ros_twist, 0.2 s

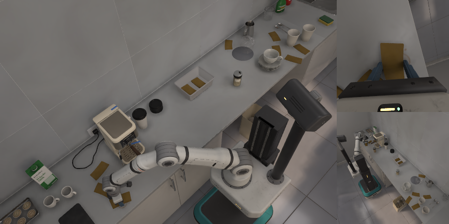R 611 -365 12, 0 0 -100, 31 95 1, 58. Base. Camera 647 333 1534, -33 -50 -80, -75 66 -11

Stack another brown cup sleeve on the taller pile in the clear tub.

twist: {linear: {x: 0.002, y: -0.001, z: 0.035}, angular: {x: 0.00, y: 0.00, z: 0.00}}
gripper: {position: 0.048}
cmd_vel: {linear: {x: 0.000, y: 0.000}, angular: {z: 0.00}}
